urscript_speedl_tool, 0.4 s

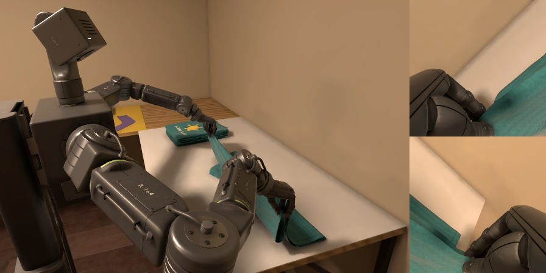R 186 458 592, 14 99 4, 95 -15 27, 0, tips 12 32 105, 18 44 106, 6 45 106, -11 39 103, -23 40 92. L 12 467 1202, 13 99 4, -95 14 -28, 0, tips 14 -32 105, 18 -45 106, 7 -44 106, -10 -39 102, -23 -40 92. Base. Camera 601, -2 37 93, 100 5 0

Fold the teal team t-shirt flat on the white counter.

speedl(in_tool([-0.002, -0.060, 0.035, 0.05, 0.01, 0.00]), a=5) # right
rq_move(255) # right
set_thumb([0.000, 0.000, 0.000]) # right
set_index([0.000, 0.000, 0.000]) # right
set_middle([0.000, 0.000, 0.000]) # right
set_ring([0.000, 0.000, 0.000]) # right
set_little([0.000, 0.000, 0.000]) # right
speedl(in_tool([0.003, 0.058, 0.028, -0.05, 0.02, 0.00]), a=5) # left
rq_move(255) # left
set_thumb([0.000, 0.000, 0.000]) # left
set_index([0.000, 0.000, 0.000]) # left
set_middle([0.000, 0.000, 0.000]) # left
set_ring([0.000, 0.000, 0.000]) # left
set_little([0.000, 0.000, 0.000]) # left
set_base([0.000, 0.000, 0.000])
